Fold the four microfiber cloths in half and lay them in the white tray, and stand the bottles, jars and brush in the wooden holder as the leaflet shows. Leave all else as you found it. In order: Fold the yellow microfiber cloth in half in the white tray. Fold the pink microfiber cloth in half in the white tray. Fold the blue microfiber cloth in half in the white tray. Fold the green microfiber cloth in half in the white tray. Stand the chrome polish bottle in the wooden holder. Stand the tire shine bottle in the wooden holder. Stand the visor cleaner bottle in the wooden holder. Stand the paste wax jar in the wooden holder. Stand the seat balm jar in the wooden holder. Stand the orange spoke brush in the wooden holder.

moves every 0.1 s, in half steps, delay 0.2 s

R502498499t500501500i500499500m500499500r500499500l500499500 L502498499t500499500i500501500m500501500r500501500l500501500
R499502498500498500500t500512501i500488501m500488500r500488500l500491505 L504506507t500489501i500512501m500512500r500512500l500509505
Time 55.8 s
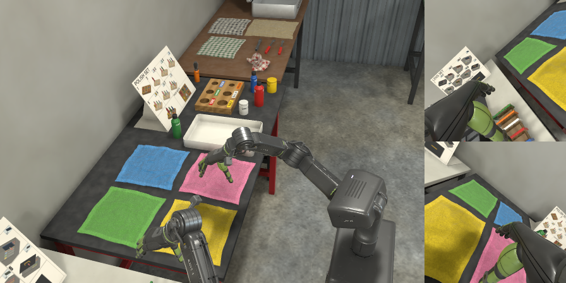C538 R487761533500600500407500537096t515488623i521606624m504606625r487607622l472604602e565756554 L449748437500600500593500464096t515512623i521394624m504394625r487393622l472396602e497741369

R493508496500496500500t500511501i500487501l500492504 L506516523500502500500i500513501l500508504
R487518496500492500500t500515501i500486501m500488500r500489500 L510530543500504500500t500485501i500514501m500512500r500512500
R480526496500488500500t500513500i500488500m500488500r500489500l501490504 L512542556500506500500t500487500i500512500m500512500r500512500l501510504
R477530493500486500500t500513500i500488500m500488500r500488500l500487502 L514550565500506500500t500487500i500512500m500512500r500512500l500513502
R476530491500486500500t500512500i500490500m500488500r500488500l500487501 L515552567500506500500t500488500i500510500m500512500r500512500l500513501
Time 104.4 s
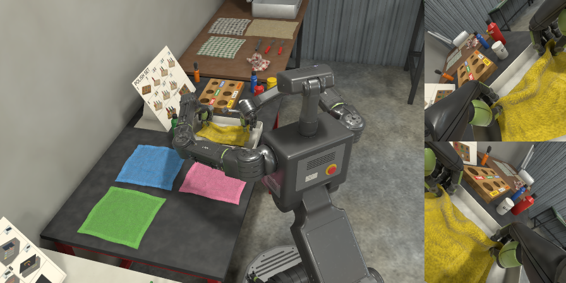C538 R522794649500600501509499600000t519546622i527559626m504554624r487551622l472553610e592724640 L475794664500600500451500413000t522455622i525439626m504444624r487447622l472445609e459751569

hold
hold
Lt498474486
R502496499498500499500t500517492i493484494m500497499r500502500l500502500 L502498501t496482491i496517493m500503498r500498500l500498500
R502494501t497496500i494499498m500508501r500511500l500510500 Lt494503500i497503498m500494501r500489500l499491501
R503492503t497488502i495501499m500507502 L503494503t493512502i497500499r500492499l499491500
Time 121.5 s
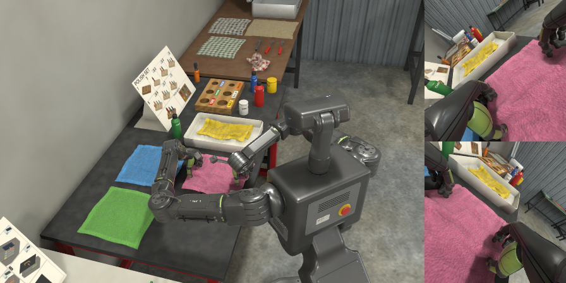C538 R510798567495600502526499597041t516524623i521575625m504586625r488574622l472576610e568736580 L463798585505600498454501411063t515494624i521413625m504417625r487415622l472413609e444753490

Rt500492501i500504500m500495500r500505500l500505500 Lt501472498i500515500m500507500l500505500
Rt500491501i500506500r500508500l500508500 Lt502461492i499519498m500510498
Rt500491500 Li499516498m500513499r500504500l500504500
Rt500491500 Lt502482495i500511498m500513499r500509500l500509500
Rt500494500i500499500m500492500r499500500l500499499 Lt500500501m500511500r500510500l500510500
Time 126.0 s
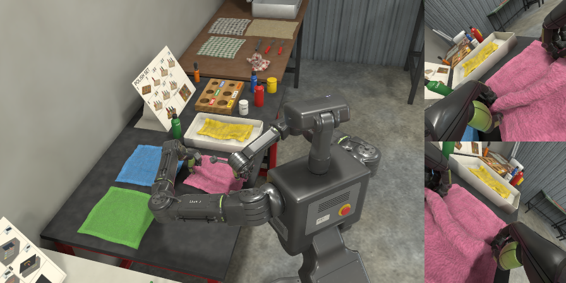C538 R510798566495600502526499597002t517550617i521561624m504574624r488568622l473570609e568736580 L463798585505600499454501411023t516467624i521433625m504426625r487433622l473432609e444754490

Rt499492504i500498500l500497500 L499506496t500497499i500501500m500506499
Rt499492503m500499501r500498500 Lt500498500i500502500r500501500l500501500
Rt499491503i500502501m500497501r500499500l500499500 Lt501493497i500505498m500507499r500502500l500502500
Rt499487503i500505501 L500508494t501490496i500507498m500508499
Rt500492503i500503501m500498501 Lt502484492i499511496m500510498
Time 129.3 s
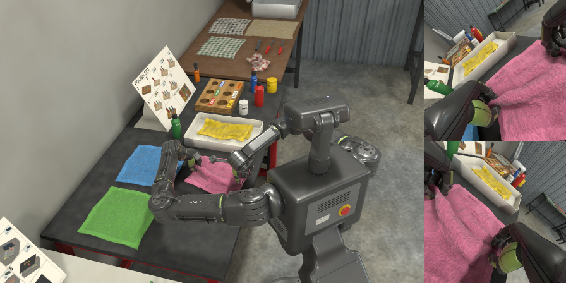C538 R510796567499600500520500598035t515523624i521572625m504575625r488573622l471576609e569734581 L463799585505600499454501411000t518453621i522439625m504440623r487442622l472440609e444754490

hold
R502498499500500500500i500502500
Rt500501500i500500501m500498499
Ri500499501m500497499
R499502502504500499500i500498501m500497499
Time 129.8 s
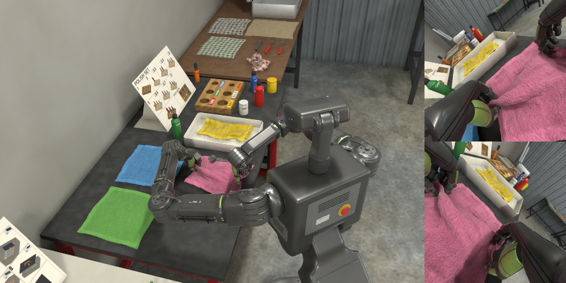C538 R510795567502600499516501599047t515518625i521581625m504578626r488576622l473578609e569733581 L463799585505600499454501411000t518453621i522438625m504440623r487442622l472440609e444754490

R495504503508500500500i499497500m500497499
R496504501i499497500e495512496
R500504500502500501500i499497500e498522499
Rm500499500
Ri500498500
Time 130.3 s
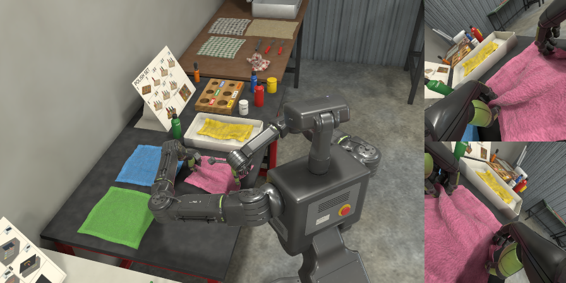C538 R509796568502600503516497599043t515518624i521577625m504575624r488576622l473578609e568736580 L463799585505600499454501411000t518453621i522438625m504440623r487442622l472440609e444754490

Rm500500501
Ri500498500
Rm500501501
hold
R502500499i500499500m500502500
R502502499
R502504499
R502504501
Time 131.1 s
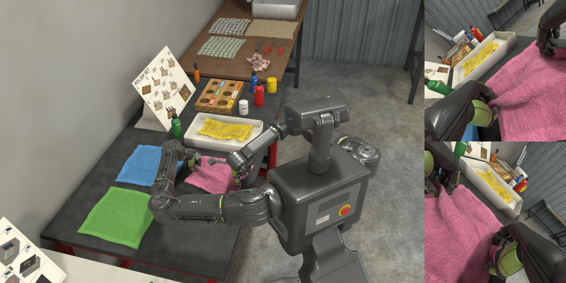C538 R509797568502600503516497599041t515518624i521575626m504575625r488576622l473578609e568736580 L463799585505600499454501411000t518453621i522438625m504440623r487442622l472440609e444754490

R502504501m501501500
R502504501
hold
R502504499i500500499
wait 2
Ri500501500r500497500l500497500
Rt501510499i500496500m500498500r500495500l500495500
Rt502519496i500491499m500495499
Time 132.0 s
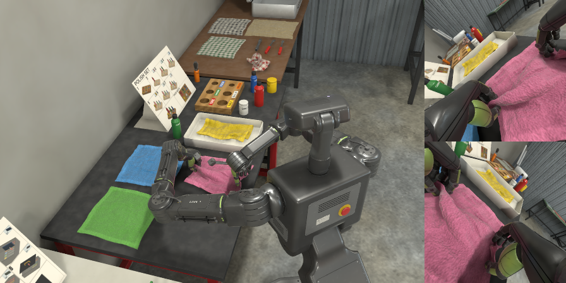C538 R509798568502600503516497599042t515518624i521575625m505576625r488576622l473577609e568737580 L463799585505600499454501411000t518453621i522438625m504440623r487442622l472440609e444754490

Rt502527493i499487498m500493498r500497500
R503504503t503528491i499486497m500492498r500497500l500497500
R502502501t501516495m500493499r500495500l500495500
Rt500501501i500495499r500494500l500494500
R501502496t499494504i500498501m500498501r500495500l500495500
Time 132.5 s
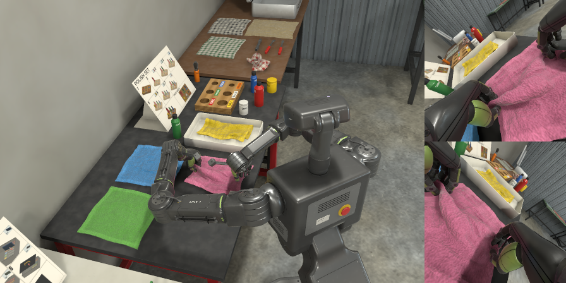C538 R509798568502600503516497599005t517545618i521564623m504568623r488569622l473571609e568737580 L463799585505600499454501411000t518453621i522439625m504440623r487442622l472440609e444754490

R503504497t499491504i500500501r500496500l500496500
Rt499492503m500498501r500496500l500497500
Rt499494502l500497500
Rt499493502i500502501m500499501r499500500l500501500
Rt499490502i500505501m500502500r500505500l500505500
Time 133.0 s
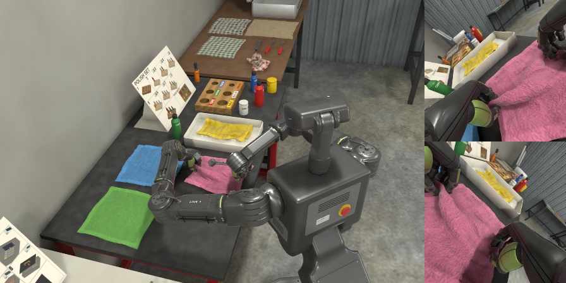C538 R509798568502600504516496599011t516538622i521562624m504566625r488562622l472564609e568737580 L463799585505600499454501411000t518453621i522438625m504440623r487442622l472440609e444754490

Rt499488503i500507502m500503501r500508500l500507500
Rt499487503l500506500
R503504497t500486502i500507501m500503501
Rt500485503i501508501m500503501
R503504497t500484502i501508501
R501504496t500491502i500503501r500496500l500496500
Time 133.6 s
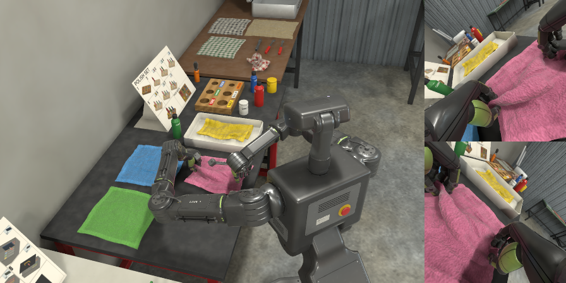C538 R509798568502600504516496599019t515532623i521566625m504568625r487570622l472571609e568737580 L463799585505600499454501411000t518453621i522438625m504440623r487442622l472440609e444754490

R501504496t500500501i500498500m500499500r500494500l500494500
Rt501507499i499494499m500497499
Rt501513497i500490498m500495499
Rt502516495i499490497m500494498r500498500l500498500
Rt502519493i500490497m500494498r500498500
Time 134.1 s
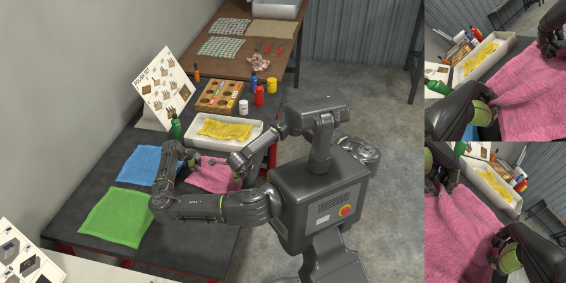C538 R509798568502600503516497599020t515532623i521566625m504568625r487564622l472566610e568737580 L463799585505600499454501411000t518453621i522438625m504440623r487442622l472440609e444754490

Rt502516494i499489497m500494499r500497500l500497500
Rm500495499
Rm500495499r500498500
R503504497t501509496r500497500l500497500
Rt501508497
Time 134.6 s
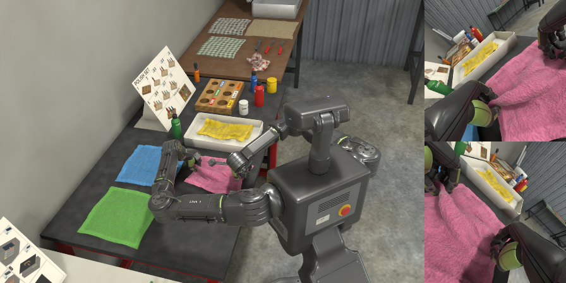C538 R509798568502600504516496599002t516544620i520561624m504562624r487560622l472563609e568737580 L463799585505600499454501411000t518453621i522438625m504440623r487442622l472440609e444754490

hold
Rt501511495i500489497m501495499r500499500
Rt503519491i500485495m501493498
Rt503520490i500484495m501492498r500499500l501499500
Rt503521489i499484494
Rt503522489i499483494m500492498r500498500l500498500
Rm500492497l500498500
Rt503522488i498482493r500498500
R501504496t503523488m500492497r500498500l500498500
Ri498481493
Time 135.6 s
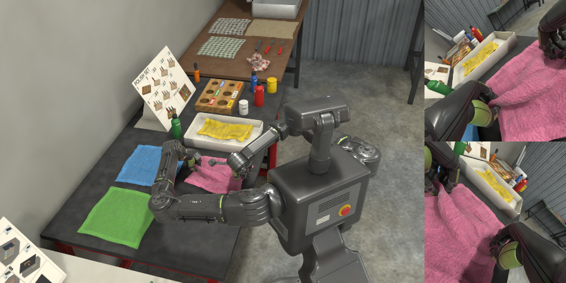C538 R510798568502600504516496599000t517545621i522560625m504558624r487556622l472558610e568737580 L463799585505600499454501411000t518453621i522438625m504440623r487442622l472440609e444754490

Rt503523488
R503504497r500499500
Ri499480493m501492497l500499500
Rt503524487i499480492r500499500
hold
Ri498480492r500499500l500499500
hold
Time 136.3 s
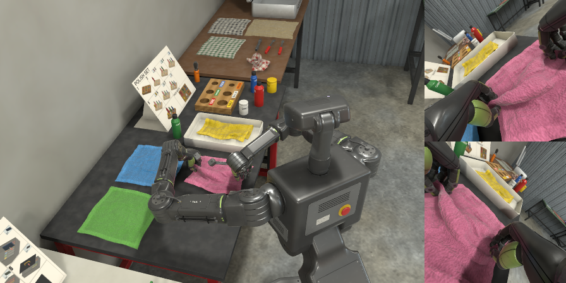C538 R510798568502600504516496599000t517545621i523560625m504556624r487553622l472556610e568737580 L463799585505600499454501411000t518453621i522438625m504440623r487442622l472440609e444754490

hold
R501500496 L503504497
R501496496 L503500497
R501490496m501493497 L503492497
R503482497 L503484497
R502476499t503525487 L503476497
R504474501i497479492m500493497 L502472499
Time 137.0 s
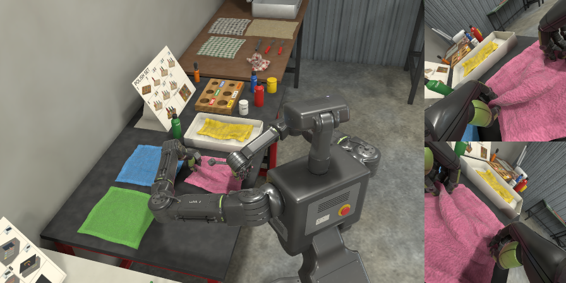C538 R509797568502600503516497599000t517546621i523560626m504556624r487553622l472555610e568736580 L463798584505600498454500411000t518453621i523438625m504440623r487442622l472440609e444753490

R504472501r500499500 L502470499
R504470501m500492496l500499500 L504468501
R503468503t503526486i499477491r500498500l500498500 L504466501
R503466503 L502466501
R504466501m501492497 L502464501
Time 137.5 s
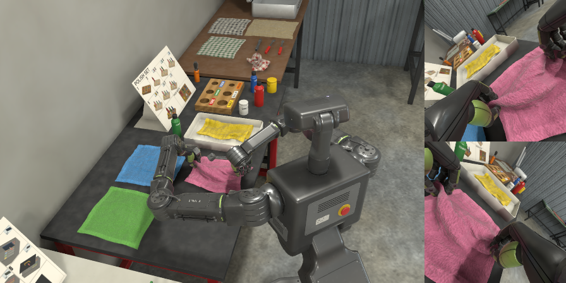C538 R509790568502600503516497599000t516546622i521560626m504556624r487552622l472554610e569731580 L463791584505600498454500411000t518453621i523438625m504440623r487442622l472440609e443750490

R504466501 L504464499
R502466501i492481492m501491497 L504464499
R502466501r500499500e502462494 L504464501
R504466501l501499500e500460492 L502464501
R504466501i498479491 L502464501
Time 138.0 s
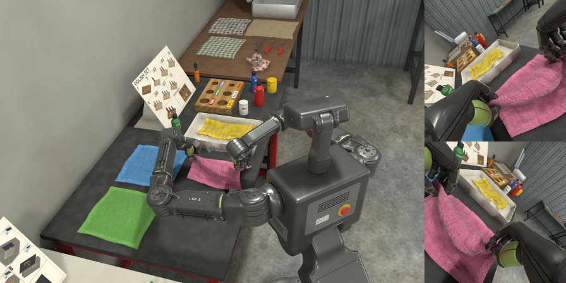C538 R509781569502600503516497599000t515548621i524557626m504555625r487551622l472553609e570725580 L463782585504600498454500411000t518453621i523438625m504440623r487442622l472440609e443747492

R504466501e504470495 L502464501
R503468503e503460490 L504466501
R504472501e502468492 L502472499
R504480499 L502480499
R502488499 L502486499
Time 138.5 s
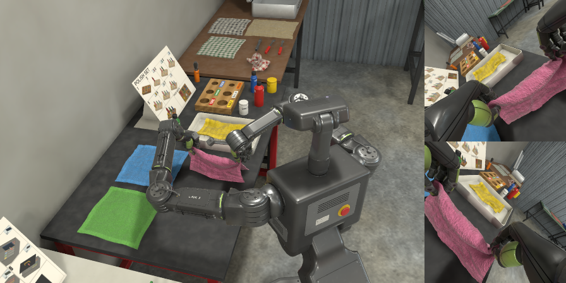C538 R510773570502600503516497599000t513549621i519558626m503556625r487550622l473552609e571716579 L463773585505600498454500411000t518453621i523438625m504440623r487442622l472440609e443744494

hold
hold
hold
hold
hold
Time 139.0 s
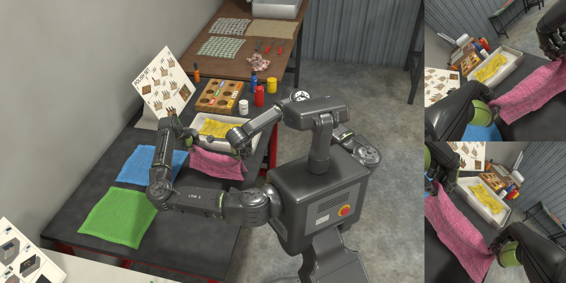C538 R510771570502600503516497599000t513549621i519558626m503556625r487550622l473552609e571715579 L463771585505600498454500411000t518453621i523438625m504440623r487442622l472440609e443743494

hold
hold
hold
hold
hold
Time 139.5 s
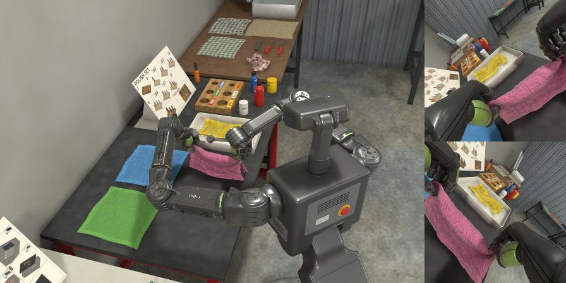C538 R510771570502600503516497599000t513549621i519558626m503556625r487550622l473552609e571715579 L463771585505600498454500411000t518453621i523438625m504440623r487442622l472440609e443743494

hold
hold
hold
hold
hold
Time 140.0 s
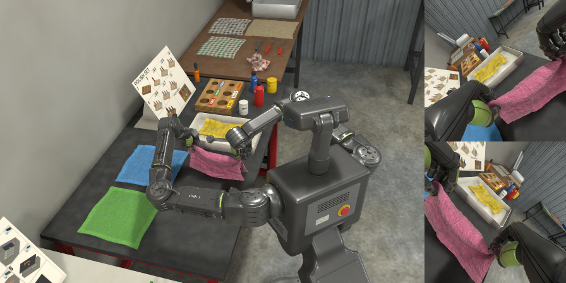C538 R510771569502600503516497599000t513549621i519558626m503556625r487550622l473552609e571715579 L463771585505600498454500411000t518453621i523438625m504440623r487442622l472440609e443743494

hold
hold
hold
B502499500
B511496501
R504498501 B524491502
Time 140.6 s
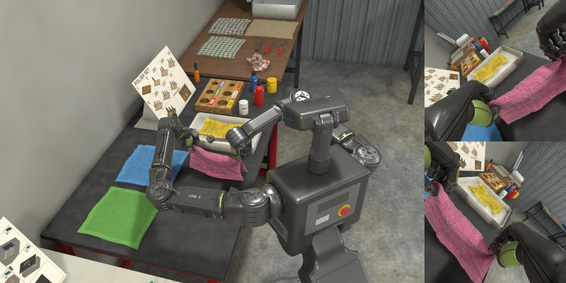C538 R510771570502600503516497599000t513549621i519558626m503556625r487550622l473552609e571715579 L463771585505600498454500411000t518453621i523438625m504440623r487442622l472440609e443743494

B536487502
B544484503
B545483503
B539485503
B529490502
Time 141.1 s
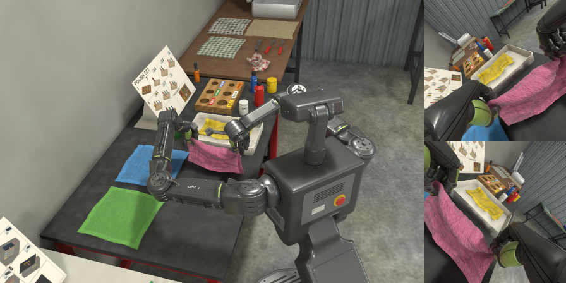C538 R507771587502600503515497599000t513549621i519558626m503556625r487550622l473552609e569715599 L461771602504600498455500411000t518453621i523438625m504440623r487442622l472440609e441743513

B515495501
B507495500
B511488500
B522477500
B531469500
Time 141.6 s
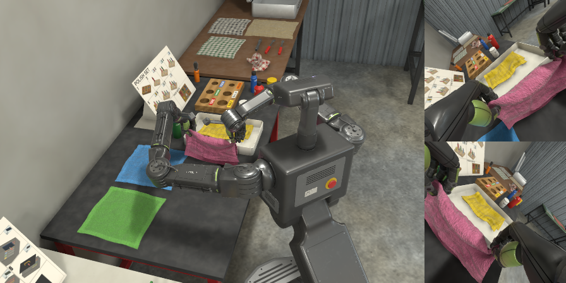C538 R506770598502600503515496599000t513549621i519558626m503556625r487550622l473552609e568715610 L459771613505600498455500411000t518453621i523438625m504440623r487442622l472440609e441743523

R506504521498500499500 B535466499
B531470500
B520480500
B508493500
hold
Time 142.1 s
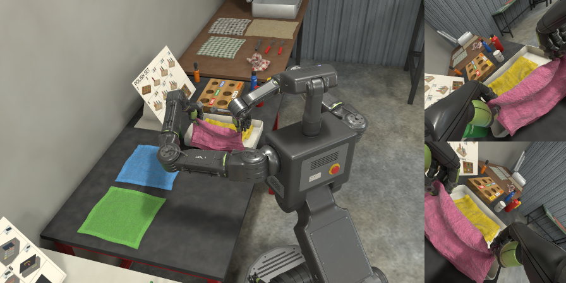C538 R514771623502600502515498599000t513549621i519558626m503556625r487550622l473552609e575715631 L467772637504600497455499411000t518453621i523438625m504440623r487442622l472440609e448743544

Rm502490495
hold
hold
hold
hold
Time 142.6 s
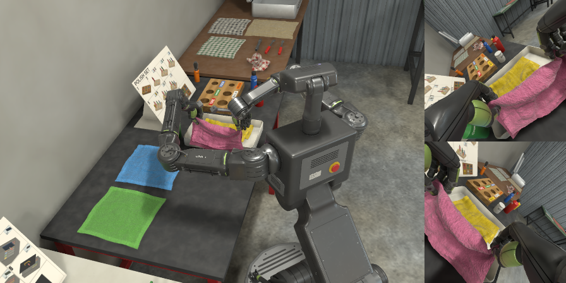C538 R513770620503600504514496599000t513549621i519558626m503556625r487550622l473552609e574715631 L466771635505600498455500411000t518453621i523438625m504440623r487442622l472440609e448743545

hold
hold
hold
hold
hold
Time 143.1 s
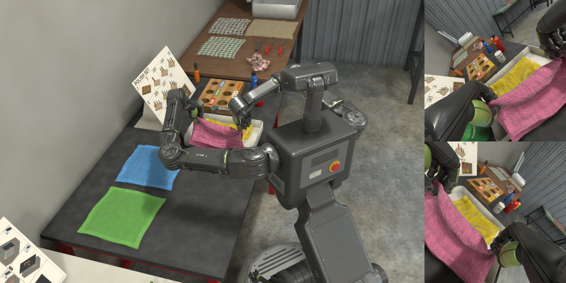C538 R513771621503600503515496599000t513549621i519558626m503556625r487550622l473552609e574715631 L466771636505600498455500411000t518453621i523438625m504440623r487442622l472440609e448743544

hold
hold
hold
hold
hold
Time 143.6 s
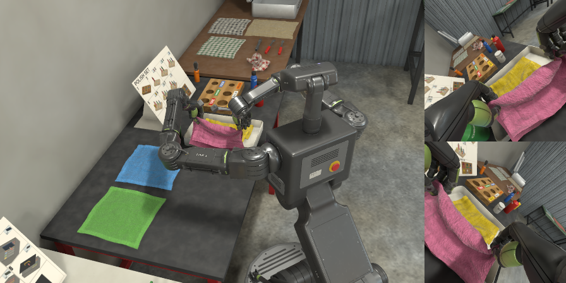C538 R513771621503600503515496599000t513549621i519558626m503556625r487550622l473552609e574715631 L466771636505600498455500411000t518453621i523438625m504440623r487442622l472440609e448743545

hold
hold
hold
hold
hold
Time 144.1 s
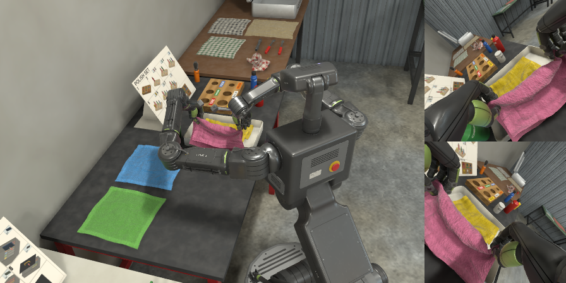C538 R513771621503600503515496599000t513549621i519558626m503556625r487550622l473552609e574715631 L466771636505600498455500411000t518453621i523438625m504440623r487442622l472440609e448743545

hold
hold
hold
hold
hold
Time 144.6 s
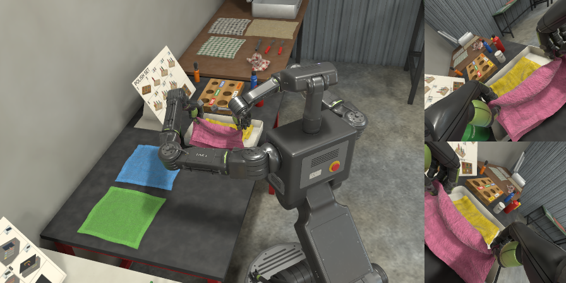C538 R513771621503600503515496599000t513549621i519558626m503556626r487550622l473552609e574715631 L466771636505600498455500411000t518453621i523438625m504440623r487442622l472440609e448743545

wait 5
R505502506 L505500506
R507504512 L507504512
R508508521 L508508521
R508510528 L507510527
R508512529 L508512528
R508514528 L508514528
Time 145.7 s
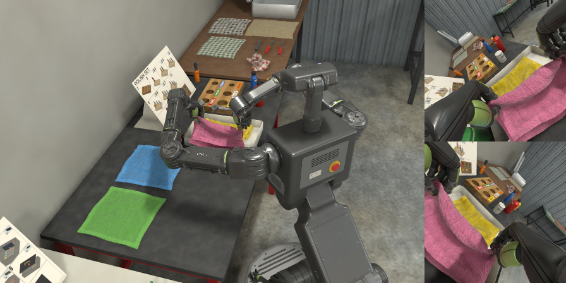C538 R514773625503600503515497599000t513549621i519558626m503556626r487550622l473552609e577716633 L467773640505600498455500411000t518453621i523438625m504440623r487442622l472440609e449744549

R509514526 L508514528
R509514526 L509514526
R508514528e512500508 L511514526
R511516526e511488503 L511514526
R512516524e510490503 L509516526
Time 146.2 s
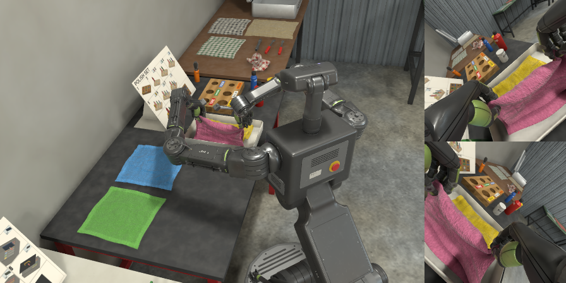C538 R516777633503600503515496599000t513549621i519558626m503556626r487550622l473552609e580717636 L469778648505600498455500411000t518453621i523438625m504440623r487442622l472440609e452746556

R510516524 L510518524
R509518526 L510518524
R510520524 L510518524
R510520522 L508520523
R508520521 L508522521
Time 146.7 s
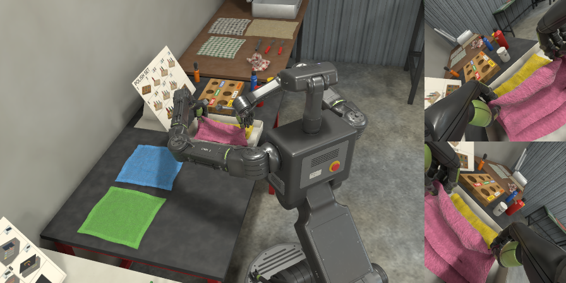C538 R518783640503600503515497599000t513549621i519558626m503556626r487550622l473552609e583718638 L471783655505600498455500411000t518453621i523438625m504440623r487442622l472440609e456748562

R508522521 L511522520
R508522521 L509520519
R508522521 L509522519
R511522520 L509522519
R508518515 L510518516
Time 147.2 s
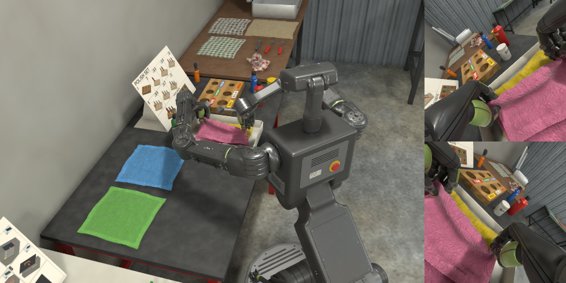C538 R520789646503600503515496599000t513549621i519558626m503556626r487550622l473552609e586721640 L473790661505600498455500411000t518453621i523438625m504440623r487442622l472440609e460750567

R505512510 L507510511
R505506504 L505504506
hold
hold
hold
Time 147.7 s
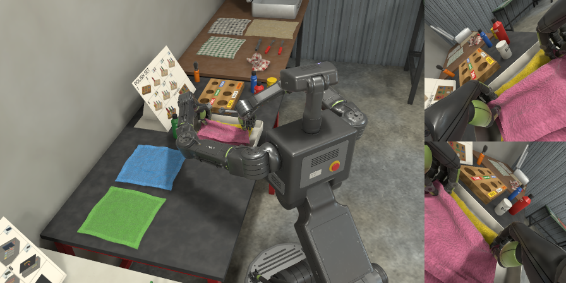C538 R521793649503600503515496599000t513549621i519558626m503556626r487550622l473552609e587723641 L474793664504600498455500411000t518453621i523438625m504440623r487442622l472440609e462751570

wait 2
Rt506520489i501480492m502491496r500501500l499501500 Lt501481490i498518494m500503499
Rt504506497i501490496m501498498r500506500l499505500 Lt499494497i498510497m500501500r500498500l500497500
R502498501t502488502i501501498m501505499r500511500l499512500 Lt498511503i498501500m500498502r500495500l500495500
Rt500482503i498505499m500507499r500508500l500510500 Lt498516503i499498500m500497502r500494500l500494500
Rt501479504i498505499m501507500r500508500 Lt498518503m500496502
Rt501484503i499505500m501505500r500505500l501505500 Lt499511502m500498501
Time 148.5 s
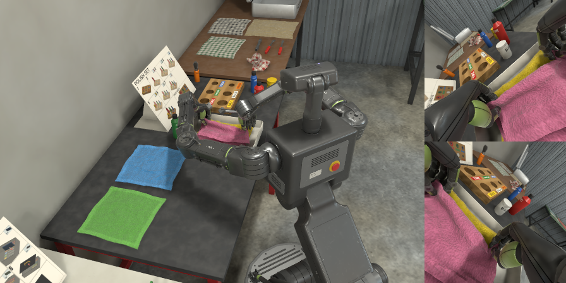C538 R521793649503600503515496599003t514541622i522560625m504560625r487559622l472561610e587723641 L474793664504600498455500411006t516461623i521439625m504439625r487438622l472436609e462751570

Rt501495501i499504500 Lt499504501i500499500
Rt500501500
R502496499t500498500i499507500m500506500r500506500l500506500 L502496499t500504500i500495500m500495500r500495500l500495500
Ri499507500m500507500
R502492501t500493500i499511500m500510500r500508500l500508500 L502492501t500507500i500492500m500492500r500492500l500492500
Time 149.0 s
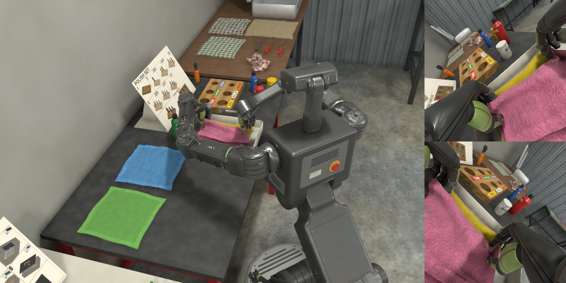C538 R520793649503600503515496599022t515529624i521566625m504567625r487564622l473567610e587723641 L474793664504600498455500411020t515471625i521436625m504436626r487435622l472433609e462751570

R503488503i500509500m500508500 L503486503
R507482506t500493500i500510500m500509500r500507500l500506500 L507480506t500507500i500493500m500493500r500493500l500493500
R508476509 L508476507
R507470511t500493500i500508500m500507500r500506500l500506500 L508472509t500506500i500494500m500494500r500494500l500494500
R505466510m500504500 L505466510
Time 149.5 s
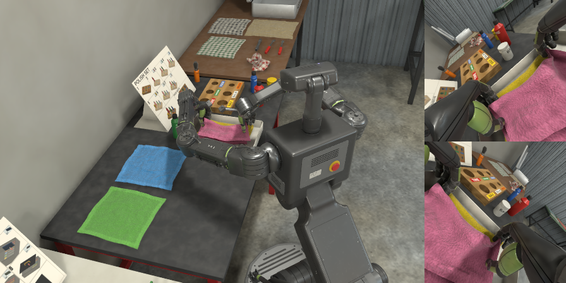C538 R521789650503600503514496599045t515520624i520580625m504580625r487575622l473577610e588721641 L474790665504600498455500411040t515481625i521426625m504425626r487425622l472423609e463749571

R504462507t500494500i500507499m500505500r500506500l500506500 L504462507t501506500i500494500m500495500r500495500l501494500
R503460505i500504499r500504500 L505460504r500496500
R502458499t500494500i500505500m500505500r500506500l500505500 L503456497t500506500i500494500m500494500r500494500l501496500e500474506
R500454492 L501454490t500504500l500497500e495474496
R497454480t500491500i500509500m500506500r500509500l500508498 L496452480t500509500i500491500m500491500r500491500l500493499
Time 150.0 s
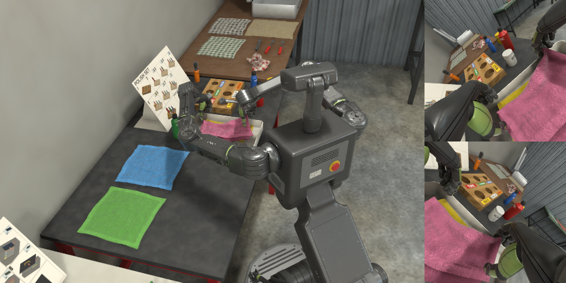C538 R521779652503600503515496599060t515512625i521588624m504587625r487582622l472584610e590716640 L475780667504600498455500411054t515488625i521418625m504419626r487418622l473416609e464744574

R491452466m500504500 L491452466
R489456459i501505500m500502500 L489456459
R492464464i500497501m500499500l500502500 L491464462l500498499
R495478475i500495501 L495476475
R499490489i500495500 L501488490
